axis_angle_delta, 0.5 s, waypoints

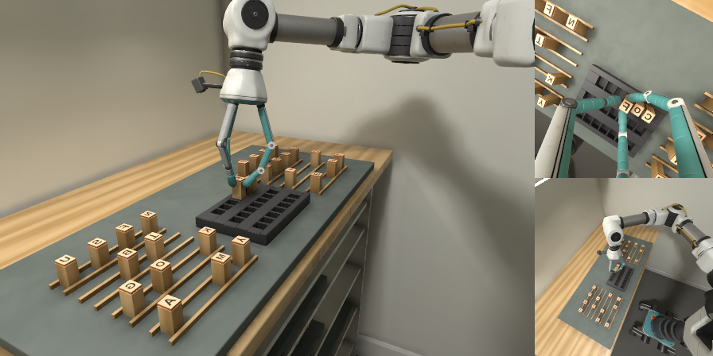R 523 -166 77, 1 20 -98, 0 -98 -20, 17, tips 0 -13 198, 15 6 199, -15 7 199. Base. Camera 154 386 339, 45 -82 -36, -88 -48 -1

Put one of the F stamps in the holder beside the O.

position: 0.0 0.0 -1.4; gripper: 0.2; index: -0.6 -0.1 -0.1; middle: 0.6 -0.1 -0.1
base: 0.0 0.0 0.0
